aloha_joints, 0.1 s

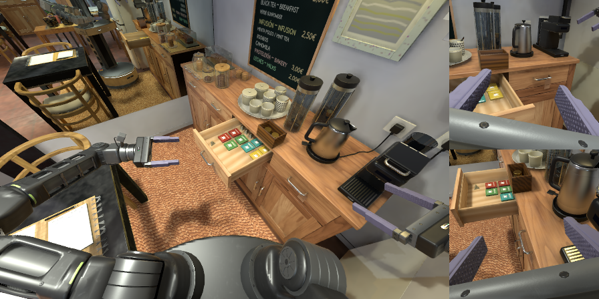R joints 16 -59 -50 128 9 67 79, 207 -442 1070, 83 24 -50, 37 -91 18, 110. L joints 81 47 70 107 21 67 58, 463 162 1019, 9 -99 -11, -98 -7 -18, 92. Torso joints 501. Camera 47 -4 1510, 64 -4 -77, -6 -100 0
[1.420, 0.822, 1.218, 1.875, 0.361, 1.165, 1.017, 0.84, 0.279, -1.022, -0.876, 2.239, 0.149, 1.163, 1.387, 1.00, 0.501]

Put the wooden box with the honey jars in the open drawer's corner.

[1.304, 0.766, 1.188, 1.902, 0.381, 1.014, 1.096, 0.71, 0.278, -1.021, -0.877, 2.238, 0.149, 1.163, 1.387, 1.00, 0.501]
